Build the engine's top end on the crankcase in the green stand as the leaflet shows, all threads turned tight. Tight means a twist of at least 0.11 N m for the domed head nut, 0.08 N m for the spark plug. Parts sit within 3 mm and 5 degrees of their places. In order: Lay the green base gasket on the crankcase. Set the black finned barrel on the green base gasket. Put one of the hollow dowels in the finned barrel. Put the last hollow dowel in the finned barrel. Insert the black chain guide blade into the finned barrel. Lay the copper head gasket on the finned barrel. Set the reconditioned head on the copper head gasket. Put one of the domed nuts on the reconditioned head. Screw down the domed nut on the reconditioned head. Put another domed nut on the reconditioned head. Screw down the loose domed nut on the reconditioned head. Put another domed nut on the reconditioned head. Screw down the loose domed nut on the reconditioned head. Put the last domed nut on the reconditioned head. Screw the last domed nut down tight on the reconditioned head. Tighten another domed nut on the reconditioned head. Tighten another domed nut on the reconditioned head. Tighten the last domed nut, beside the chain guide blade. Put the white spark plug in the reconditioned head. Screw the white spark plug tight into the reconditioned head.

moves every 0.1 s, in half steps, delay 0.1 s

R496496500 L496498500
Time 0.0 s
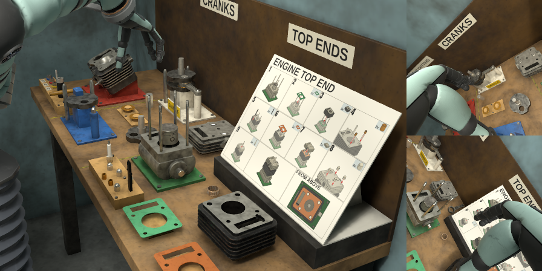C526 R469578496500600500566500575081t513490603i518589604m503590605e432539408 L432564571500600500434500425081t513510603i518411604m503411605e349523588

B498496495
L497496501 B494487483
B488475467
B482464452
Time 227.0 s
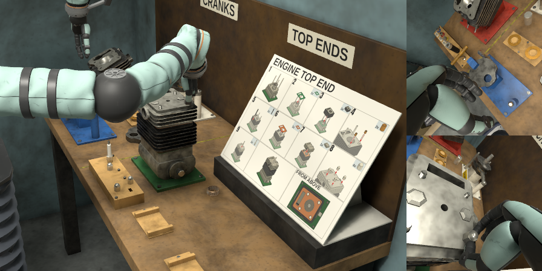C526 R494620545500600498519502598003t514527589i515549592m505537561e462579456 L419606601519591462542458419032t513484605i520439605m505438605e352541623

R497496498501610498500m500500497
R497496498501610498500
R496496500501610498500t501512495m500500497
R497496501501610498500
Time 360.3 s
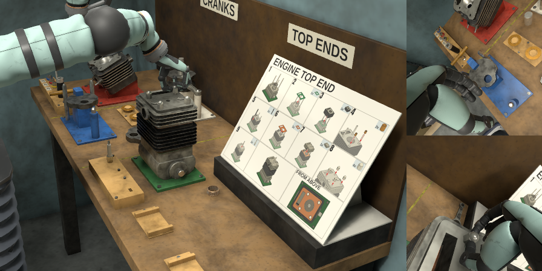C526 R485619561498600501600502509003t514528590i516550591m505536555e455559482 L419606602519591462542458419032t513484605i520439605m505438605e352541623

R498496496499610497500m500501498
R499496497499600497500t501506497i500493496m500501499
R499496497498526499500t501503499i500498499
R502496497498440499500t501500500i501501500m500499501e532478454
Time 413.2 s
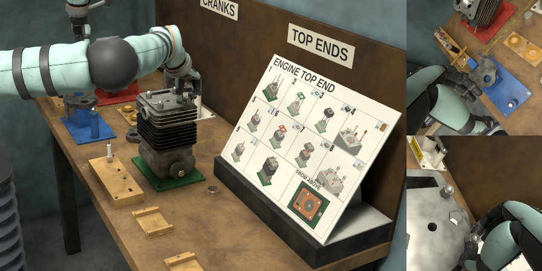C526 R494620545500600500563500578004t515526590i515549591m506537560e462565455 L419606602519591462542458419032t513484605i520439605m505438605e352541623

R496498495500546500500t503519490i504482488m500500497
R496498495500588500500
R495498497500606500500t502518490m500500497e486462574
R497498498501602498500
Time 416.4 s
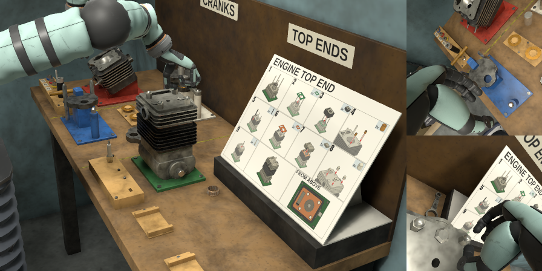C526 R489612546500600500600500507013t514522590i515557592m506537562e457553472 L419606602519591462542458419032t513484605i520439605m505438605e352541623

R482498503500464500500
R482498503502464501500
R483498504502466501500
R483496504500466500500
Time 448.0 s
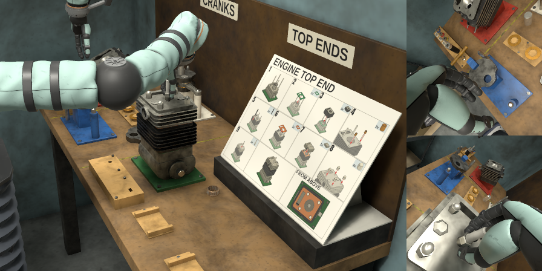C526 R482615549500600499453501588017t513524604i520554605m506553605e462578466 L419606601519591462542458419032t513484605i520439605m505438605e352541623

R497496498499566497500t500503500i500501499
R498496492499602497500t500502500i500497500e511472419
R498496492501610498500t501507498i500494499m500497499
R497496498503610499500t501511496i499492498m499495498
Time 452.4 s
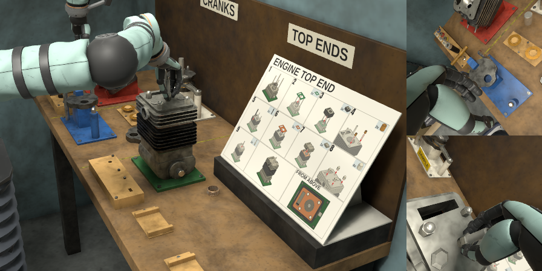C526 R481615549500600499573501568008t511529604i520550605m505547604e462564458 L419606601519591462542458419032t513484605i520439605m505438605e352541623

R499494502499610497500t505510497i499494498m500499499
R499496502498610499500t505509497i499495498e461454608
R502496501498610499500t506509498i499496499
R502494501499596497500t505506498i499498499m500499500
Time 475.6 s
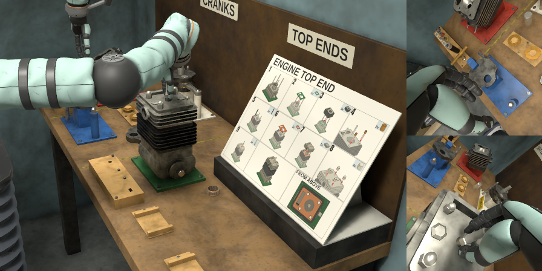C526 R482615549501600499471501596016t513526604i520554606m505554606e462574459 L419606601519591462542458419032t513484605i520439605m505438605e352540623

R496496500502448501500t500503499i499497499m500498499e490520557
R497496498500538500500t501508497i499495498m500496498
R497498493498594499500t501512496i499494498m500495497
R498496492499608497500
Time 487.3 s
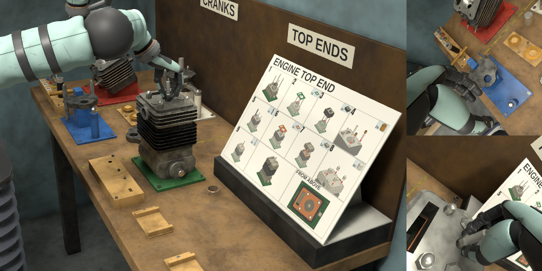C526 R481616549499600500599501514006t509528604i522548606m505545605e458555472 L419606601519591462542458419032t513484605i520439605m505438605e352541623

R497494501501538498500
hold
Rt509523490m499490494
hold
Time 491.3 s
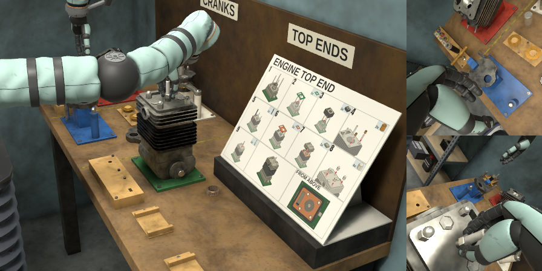C526 R481615550500600500431500572011t512526605i521551606m506547606e460578474 L419606602519591462542458419032t513484605i520439605m505438605e352541623

Rt502517495i499491498m499495496
R498498496500520500500t502518494i499491497m499494495
R498498496500564500500
R499498494501596498500t502518494i498490497m500493497e517484414
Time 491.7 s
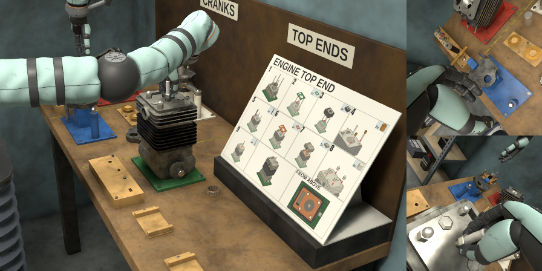C526 R481615550500600499436501577007t512527604i520550606m505544605e460578472 L419606602519591462542458419032t513484605i520439605m505438605e352541623

R497496493501606498500t503520492i498489496
R496498495502608501500t504522491i497488495m499491495
R495498497502608501500t504522491i497487495m499489495
R494498498500606500500t505522491m499489494
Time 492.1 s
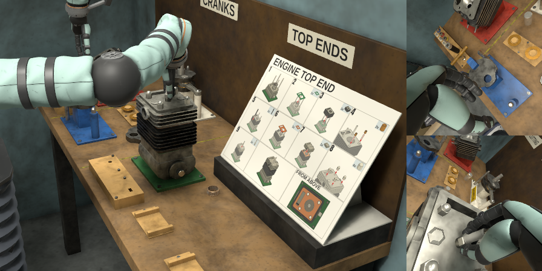C526 R482615549501600499508501600006t511529604i521549605m506545605e462571456 L419606601519591462542458419032t513484605i520439605m505438605e352541623

R494498498500606500500t507522491
R492496497503608499500
R492496497501608498500t511521492
R493496500501608498500
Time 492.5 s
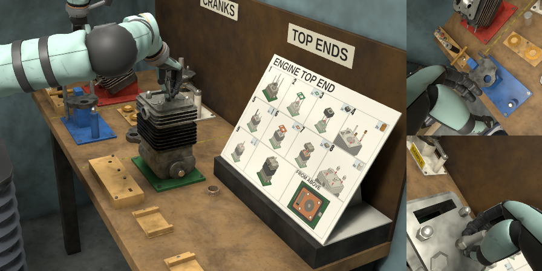C526 R482615549500600500578501563005t506530603i521548605m508547606e461559460 L419606602518591462542458419032t513484605i520439605m505438605e352541623

R491494504501608498500t508520492i496488495m497489495
R491492506499588497500
R493492507498544499500
R491494506498512499500
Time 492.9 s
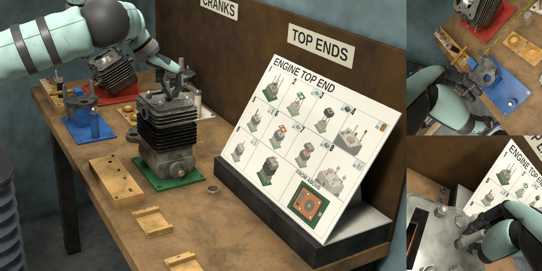C526 R482616548500600500600500493000t505536601i520547605m507544605e455552477 L419606601518591462542458419032t513484605i520439605m505438605e352541623

hold
R491494506
R497496501
hold
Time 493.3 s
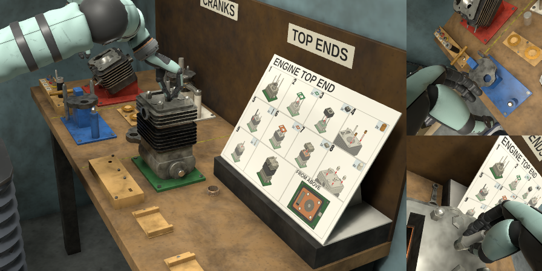C526 R482616548501600500599499487000t504537601i519547605m507544605e455551479 L419606601518591462542458419032t513484605i520439605m505438605e352541623

R493496503t509515494i499489496m497489494
hold
Rt505510496i499493497m498492496
Rt501502499i499498499m501497499
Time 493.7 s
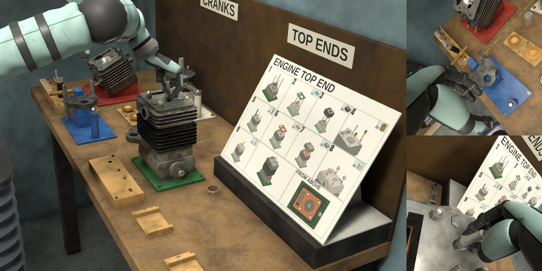C526 R482616548501600500599499487000t506538601i520546605m506544606e455551478 L419606601519591462542458419032t513484605i520439605m505438605e352541623

Rt500499500i499501500m501500500
Rt500498500i499501500m501502500
Rt501497500i499501499m501502499
Ri499502499m501502499
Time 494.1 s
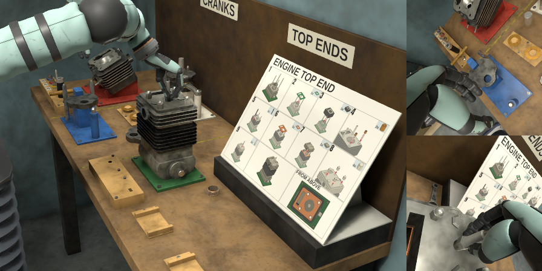C526 R482616548501600500599499487000t504537601i520548605m507546606e455551479 L419606601519591462542458419032t513484605i520439605m505438605e352541623

Rt504490502i500507499m500508499
Rt508481504i500513500m499512500
Rt510478504i501509501
Rt512481502i501503501
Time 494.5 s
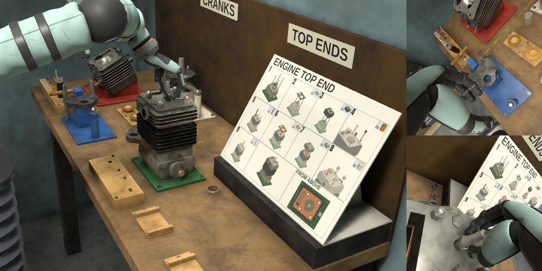C526 R481616548501600500599499487013t505529602i519555604m507553605e455551479 L419606601519591462542458419032t513484605i520439605m505438605e352541623

Rt504496501m499502500
Rt500504500i500499500
R498496499t498506500m499500500
R493496507
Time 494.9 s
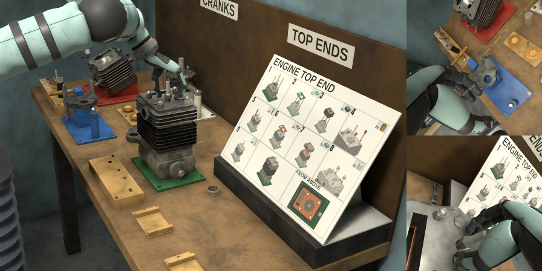C526 R481616549501600500599499487031t514516604i520559605m506559605e455551479 L419606602519591462542458419032t513484605i520439605m505438605e352541623

R490496512500488500500
R493498507500452500500
R496498500501420503500
R498496496502408501500
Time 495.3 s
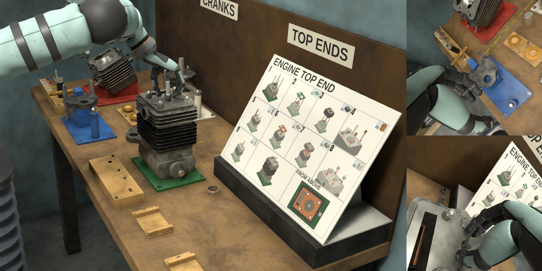C526 R480616551500600499600500504027t513519604i520559605m506559605e456553477 L418606602519591462542458419032t513484605i520439605m505438605e352541623

R499496494501416498500
R499498494501452498500
hold
hold
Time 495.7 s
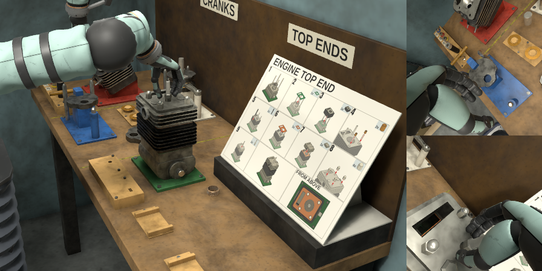C526 R480615550501600500583499556027t513519604i520559605m506559605e460560463 L419606601519591462542458419032t513484605i520439605m505438605e352541623

hold
R500496496
R503498492t500502500i500497500m500497500
Rt500504500i500495500m500495500
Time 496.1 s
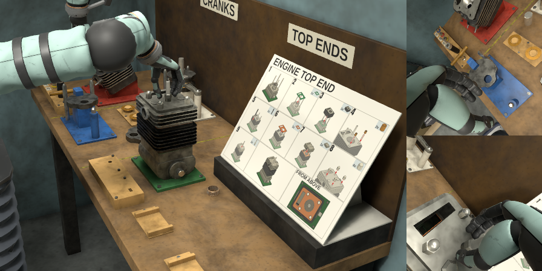C526 R480615551501600500583499556027t513519604i520559605m506559605e461560463 L419606602519591462542458419032t513484605i520439605m505438605e352541623

Ri500495500m500495500
Rt500504500i500495500m500495500
Rt499504500i500495500m500495500
R497496498i500495500m500495500
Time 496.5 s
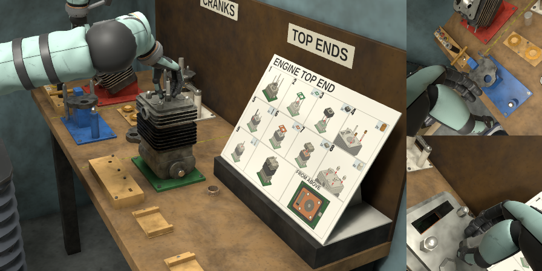C526 R480616550501600500583499556018t513523604i520553605m506553605e461560462 L419606602519591462542458419032t513484605i520439605m505438605e352541623

Rt500504500i500495500m500499500
Rt500504500i500495500
Rt500499500i500494500
Ri500494500
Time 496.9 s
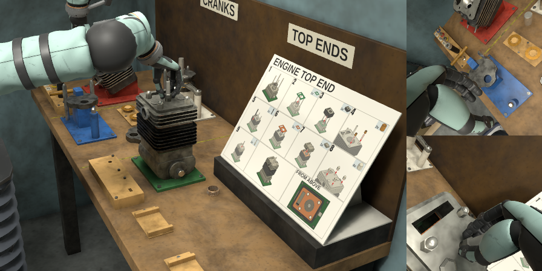C526 R480616550501600500583499556011t513526605i520547606m506552606e461560462 L419606602519591462542458419032t513484605i520439605m505438605e352541623

Rt501510497i499496498m499493497
Rt502519494i498493496m499489496
R498498496500506500500t502517495m499491496
R499496497500536500500t502518493i498493496m500490495
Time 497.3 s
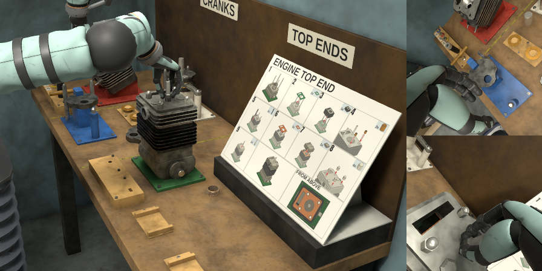C526 R480616550501600500583499556008t513528604i520544605m505551606e461560462 L419606602519591462542458419032t513484605i520439605m505438605e352541623

R501496498500570500500t502520492i498492496m500488494
R501496498500584500500t504522491m499485493
R502496497500580500500t506525489i498493497m498483492e473470573
R500496496501550498500i498495498
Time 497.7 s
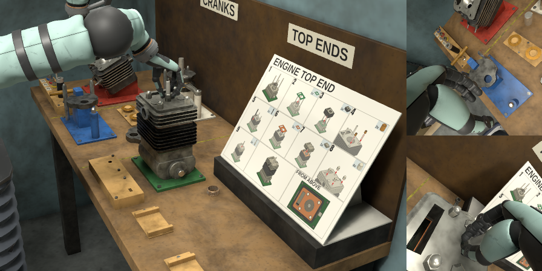C526 R480616550500600500599500516006t510528604i520541603m507553606e458555473 L418606602519591462542458419032t513484605i520439605m505438605e352541623

R498496492501518498500t503521491i498495498m497481491
Ri498494498
hold
Rt502525487i498492495m503481490
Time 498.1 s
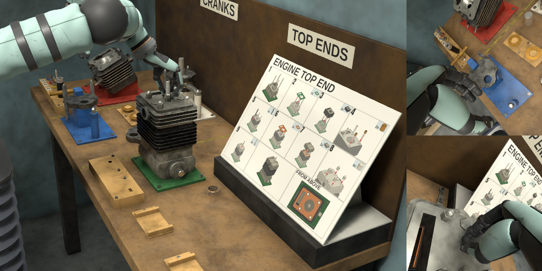C526 R480616551501600500600499493001t514532603i518539603m501551606e455552478 L419606602519591462542458419032t513484605i520439605m505438605e352540623

Rt502529484i497490494m504480489
R500496493500502500500i497490494m504479488
R502496494500510500500t502530483
R500498496500516500500t501531483m500478488
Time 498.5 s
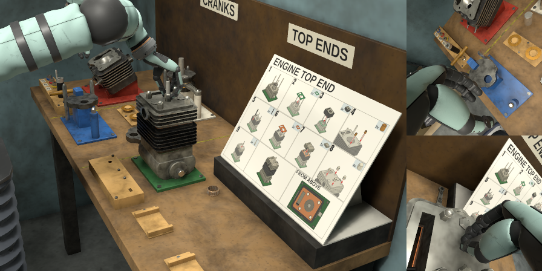C526 R480616550501600500600499493000t515532603i519538602m503551606e455552479 L419606602519591462542458419032t513484605i520439605m505438605e352540623

R500498496500512500500
hold
hold
Rt500524488i497493496m499482491
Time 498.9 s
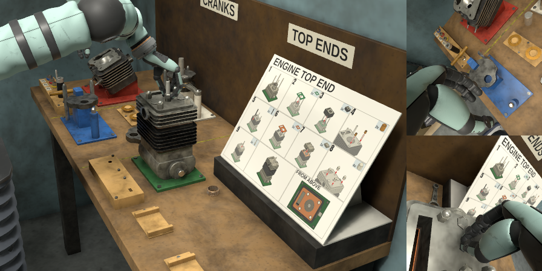C526 R480616550501600499599499484000t515532604i519537602m505552606e454552481 L419606602519591462542458419032t513484605i520439605m505438605e352540623

Rt500509497i499498499m500493498
Rt500499500i500501500m501500500
Rt500499500m501501500
Rt500499500i501502500m500502500
Rt500499499i501503500m500502499
Rt500495500i502509501m500505499
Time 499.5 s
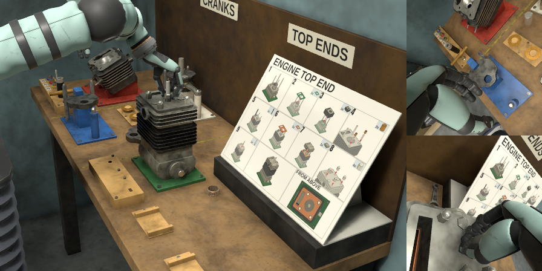C526 R480616551501600499599499484005t514529604i519538602m505554607e454552481 L419606602519591462542458419032t513484605i520439605m505438605e352540623

Rt499488500i502519502m500509499
Rt499491500i500522502m500506499
Rt499495500i499521501m500501499
Ri498507501
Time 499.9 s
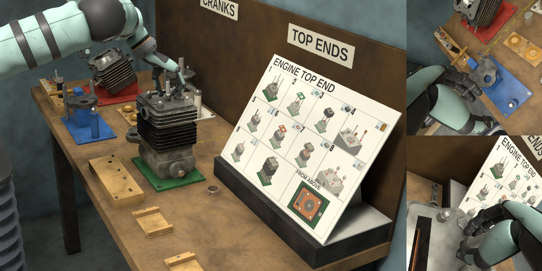C526 R481616550501600499599499484026t513520604i521555604m505561606e454552481 L419606602519591462542458419032t513484605i520439605m505438605e352540623

Ri499499501
hold
hold
hold
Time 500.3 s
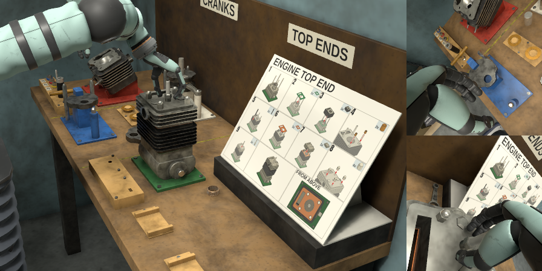C526 R481616550501600499599499485029t513519604i520561605m505560605e454552481 L419606602519591462542458419032t513484605i520439605m505438605e352540623

Ri500499500
hold
R499496494
hold
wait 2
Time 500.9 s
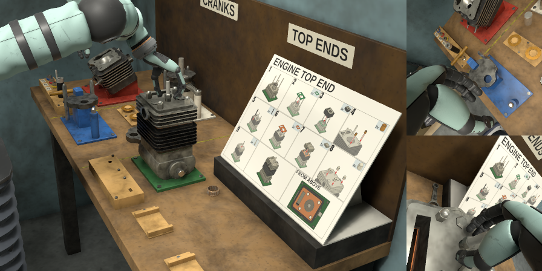C526 R481616550501600499599499485028t513519604i520560605m505560605e454552481 L419606602519591462542458419032t513484605i520439605m505438605e352540623

R499476497
R499450497
R498422496
R496408495502498501500
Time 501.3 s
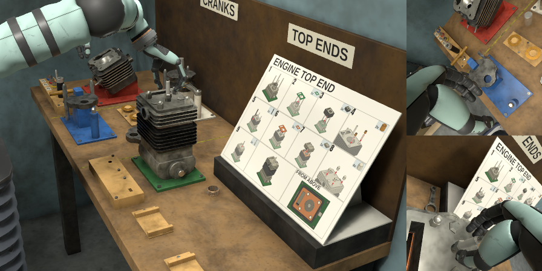C526 R481609550501600499599499485028t513519604i520560605m505560605e453549480 L419606602519591462542458419032t513484605i520439605m505438605e352540623

R494422487500486500500
R492446479500474500500
R494468472500468500500
R493486470500466500500
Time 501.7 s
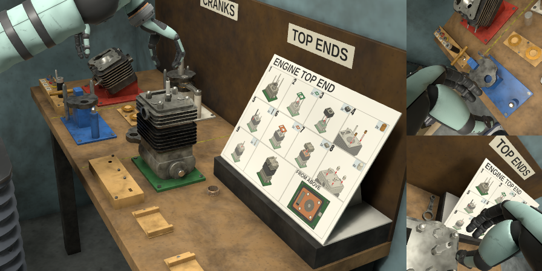C526 R479594547501600500600499498028t513519604i520560605m505560605e453542474 L418606602519591462542458419032t513484605i520439605m505438605e352540623

R490492470500464500500
R490492470501464503500
R489492472501464503500
R489492472500464500500
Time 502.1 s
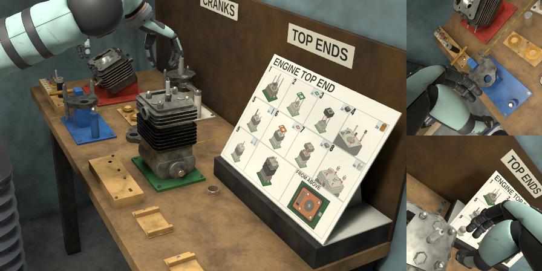C526 R478592541500600500597500526028t513519604i520560605m505560605e456543461 L419606602519591462542458419032t513484605i520439605m505438605e352540623

R490492470500464500500
R490490470499464502500
R489490472500464500500
R489492472502464501500
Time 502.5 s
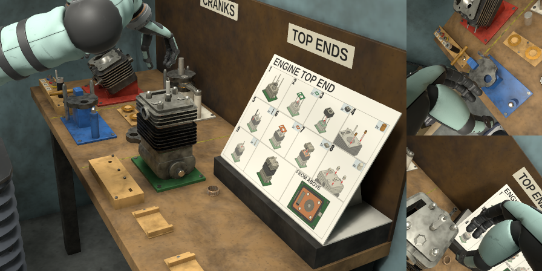C526 R476591535500600500586500552028t513519604i520560605m505560605e457547448 L419606602519591462542458419032t513484605i520439605m505438605e352540623

R489492472501464503500
R490492470499464502500
R489492472500462500500
R491492473500462500500
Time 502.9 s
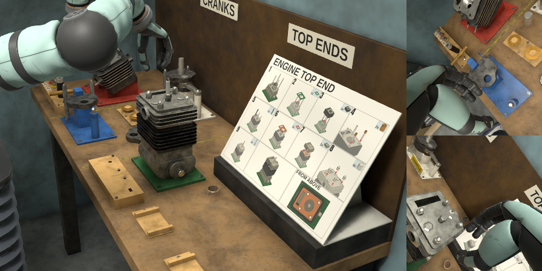C526 R474590529500600501568500573028t513519604i520560605m505560605e457551438 L419606601519591462542458419032t513484605i520439605m505438605e352540623

R491492473500464500500
R489492472500464500500
R489490472499464502500
R489490472499464502500
